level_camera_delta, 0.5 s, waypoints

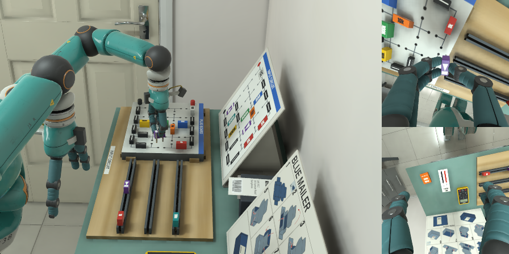R -229 626 809, 0 100 0, 16 0 99, 126, tips 0 -75 146, 12 74 147, -12 74 147. L -81 814 1319, 0 100 3, 34 3 -94, 8, tips 0 13 145, 12 -12 146, -12 -13 146. Base. Camera 931, 1 52 85, 100 -2 0

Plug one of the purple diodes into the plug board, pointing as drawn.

R500500500 L504505576502538500492t500480490i500516493m500515494 B500500500
